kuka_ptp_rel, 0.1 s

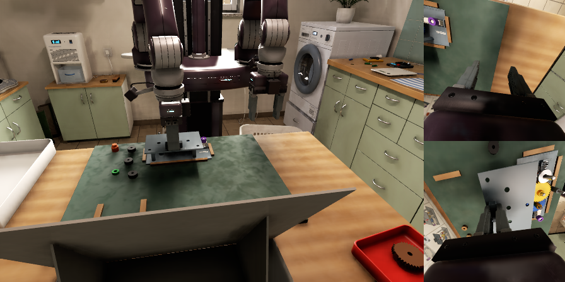R joints -8 26 27 92 0 35 -83, 461 -135 121, 1 0 -100, -100 0 -1, 13. L joints -9 13 26 113 0 29 9, 380 136 148, 0 0 -100, 0 100 0, 65. Torso joints 792. Base. Camera 1026 -135 444, -86 15 -49, 17 99 1

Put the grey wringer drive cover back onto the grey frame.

R: PTP_REL {A1 -0.33, A2 -3.88, A3 1.13, A4 4.22, A5 0.02, A6 -1.46, A7 0.32}
R: GRIP(0.0)
L: PTP_REL {A1 0.00, A2 0.05, A3 -0.01, A4 -0.05, A5 0.00, A6 0.02, A7 0.00}
